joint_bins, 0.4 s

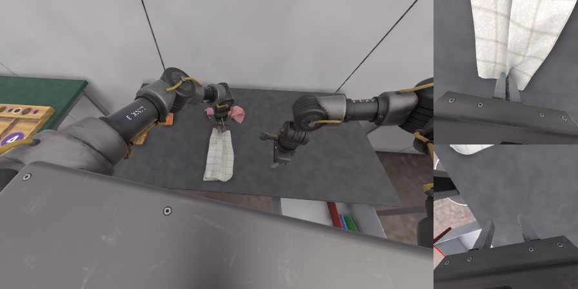R joints 88 25 -113 115 -69 -12 88, 427 -178 931, 0 0 -100, 100 0 0, 51. L joints 77 -4 -129 45 -52 14 -23, 610 97 819, 3 0 -100, -14 99 0, 4. Torso joints 844. Base. Head 12 60. Camera 116 13 1523, 49 10 -87, 21 -98 0

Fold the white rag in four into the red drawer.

128 128 128 127 128 129 127 117 118 121 138 97 116 135 105 41 128 128 128 128 128 128
